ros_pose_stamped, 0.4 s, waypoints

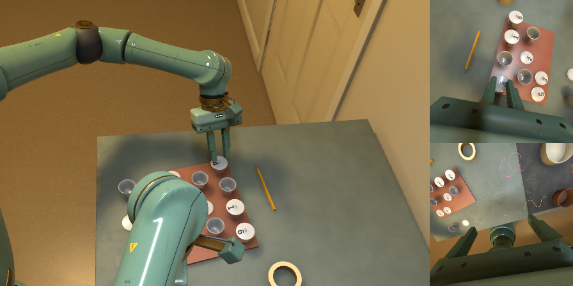R 466 -93 281, 0 0 -100, 0 -100 0, 110. L 597 291 73, 12 -49 -86, -97 -25 0, 22. Camera 463 -356 951, 11 61 -79, 99 -8 8
right_pose: {position: {x: 0.4656, y: -0.0934, z: 0.2807}, orientation: {x: 1.000, y: 0.000, z: -0.001, w: 0.000}}
right_gripper: {position: 0.1100}
left_pose: {position: {x: 0.5972, y: 0.2911, z: 0.0729}, orientation: {x: 0.764, y: -0.590, z: 0.205, w: 0.160}}
left_gripper: {position: 0.0219}

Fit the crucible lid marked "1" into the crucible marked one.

right_pose: {position: {x: 0.4654, y: -0.0936, z: 0.2807}, orientation: {x: 1.000, y: 0.000, z: 0.000, w: 0.000}}
left_pose: {position: {x: 0.6174, y: 0.1889, z: 0.0828}, orientation: {x: 0.758, y: -0.600, z: 0.201, w: 0.159}}
